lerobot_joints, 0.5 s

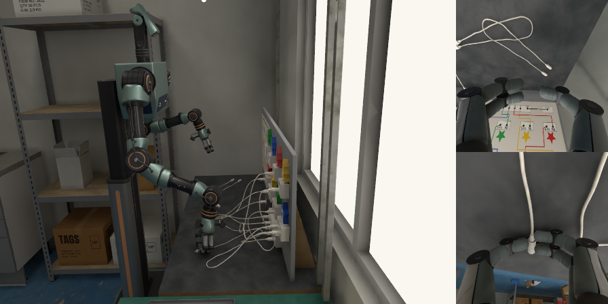R joints -2 23 71 16 -82 58, 318 -444 2, -23 -12 -97, 45 -89 1, 7, tips 0 -13 130, 12 11 129, -12 11 131. L joints -30 13 138 8 -86 -81, 335 261 220, 37 0 -93, 1 100 0, 22, tips 0 20 129, 12 -19 131, -12 -19 130. Torso joints 888. Base. Camera 454 -1617 740, -1 96 -27, 100 0 -3
{"right_j1.pos": -2.4, "right_j2.pos": 23.1, "right_j3.pos": 70.8, "right_j4.pos": 15.8, "right_j5.pos": -82.2, "right_j6.pos": 57.8, "right_grip.pos": 6, "right_thumb_x.pos": 0.0, "right_thumb_y.pos": -13.3, "right_thumb_z.pos": 129.9, "right_index_x.pos": 11.5, "right_index_y.pos": 10.9, "right_index_z.pos": 129.5, "right_middle_x.pos": -11.5, "right_middle_y.pos": 10.7, "right_middle_z.pos": 131.4, "left_j1.pos": -29.8, "left_j2.pos": 13.3, "left_j3.pos": 138.0, "left_j4.pos": 8.4, "left_j5.pos": -85.7, "left_j6.pos": -80.7, "left_grip.pos": 17, "left_thumb_x.pos": 0.0, "left_thumb_y.pos": 19.9, "left_thumb_z.pos": 129.3, "left_index_x.pos": 11.5, "left_index_y.pos": -19.1, "left_index_z.pos": 130.6, "left_middle_x.pos": -11.5, "left_middle_y.pos": -19.3, "left_middle_z.pos": 130.5, "t1.pos": 888.5, "forward.pos": 0.0, "left.pos": 0.0, "turn_left.pos": 0.0}

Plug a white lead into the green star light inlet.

{"right_j1.pos": -2.3, "right_j2.pos": 23.0, "right_j3.pos": 70.5, "right_j4.pos": 15.8, "right_j5.pos": -82.3, "right_j6.pos": 57.6, "right_grip.pos": 0, "right_thumb_x.pos": 0.0, "right_thumb_y.pos": 5.5, "right_thumb_z.pos": 115.9, "right_index_x.pos": 11.5, "right_index_y.pos": -2.4, "right_index_z.pos": 121.9, "right_middle_x.pos": -11.5, "right_middle_y.pos": -6.3, "right_middle_z.pos": 120.9, "left_j1.pos": -29.7, "left_j2.pos": 13.2, "left_j3.pos": 138.0, "left_j4.pos": 8.3, "left_j5.pos": -85.8, "left_j6.pos": -80.8, "left_grip.pos": 17, "left_thumb_x.pos": 0.0, "left_thumb_y.pos": 20.6, "left_thumb_z.pos": 129.6, "left_index_x.pos": 11.5, "left_index_y.pos": -19.3, "left_index_z.pos": 130.8, "left_middle_x.pos": -11.5, "left_middle_y.pos": -19.2, "left_middle_z.pos": 130.7, "t1.pos": 888.3, "forward.pos": 0.1, "left.pos": 0.0, "turn_left.pos": 0.0}
